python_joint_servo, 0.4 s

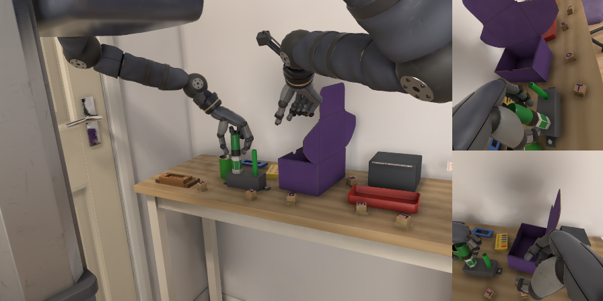R joints 35 24 -66 105 15 -57 83, 496 47 231, 0 51 -86, 100 1 0, 19, tips 15 23 124, 16 70 125, 6 44 74, -10 41 66, -22 39 59. L joints 33 50 -61 83 73 -35 -26, 519 251 115, 0 1 -100, -70 72 1, 36, tips 15 -21 124, 24 -72 126, 6 -72 125, -10 -41 66, -21 -40 59. Torso joints 894. Base. Camera -193 -458 389, 67 70 -26, 71 -70 -7
right.servo_j([0.615, 0.426, -1.149, 1.828, 0.264, -1.003, 1.442])
right.gripper.move(0.019)
right.move_thumb(0.015, 0.023, 0.124)
right.move_index(0.016, 0.070, 0.125)
right.move_middle(0.006, 0.044, 0.074)
right.move_ring(-0.010, 0.041, 0.066)
right.move_little(-0.022, 0.039, 0.059)
left.servo_j([0.584, 0.869, -1.069, 1.455, 1.280, -0.608, -0.446])
left.gripper.move(0.036)
left.move_thumb(0.015, -0.021, 0.124)
left.move_index(0.024, -0.072, 0.126)
left.move_middle(0.006, -0.072, 0.125)
left.move_ring(-0.010, -0.041, 0.066)
left.move_little(-0.021, -0.040, 0.059)
torso.move(0.894)
base.move(0.000, 0.000, 0.000)

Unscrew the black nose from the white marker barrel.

right.servo_j([0.616, 0.427, -1.149, 1.827, 0.266, -1.001, 1.441])
right.move_little(-0.021, 0.039, 0.059)
left.servo_j([0.709, 0.738, -1.052, 1.151, 1.730, -1.012, -1.395])
left.move_index(0.024, -0.073, 0.126)
left.move_middle(0.006, -0.073, 0.125)
left.move_ring(-0.010, -0.040, 0.065)
left.move_little(-0.021, -0.039, 0.060)
